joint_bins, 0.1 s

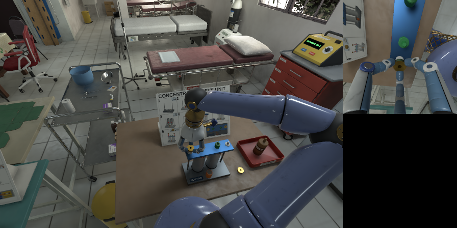R joints 80 52 105 127 -51 78 -110, 374 -31 208, -1 -1 -100, -93 36 1, 24, tips 0 -21 146, 17 10 146, -16 10 146. Torso joints 581. Base. Camera 21 132 760, 71 -16 -69, -23 -97 0

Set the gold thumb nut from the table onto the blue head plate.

128 128 127 129 127 127 128 16 128 128 128 128 128 128 128 128 128 128 128 128 128
